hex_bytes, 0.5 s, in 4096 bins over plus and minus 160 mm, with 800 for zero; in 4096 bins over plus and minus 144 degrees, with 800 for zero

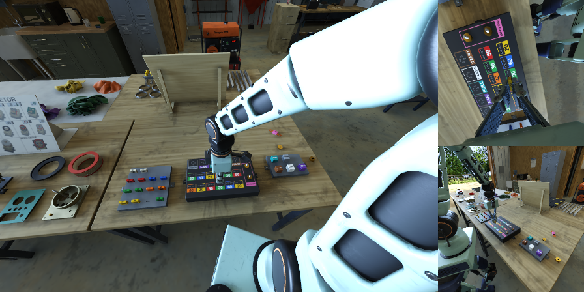R 2 531 276, -2 100 0, 9 0 -100, 7. Base. Camera 657, 0 77 64, 100 0 0

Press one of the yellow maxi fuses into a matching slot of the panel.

BDB79D8EF800800800FFD800800800
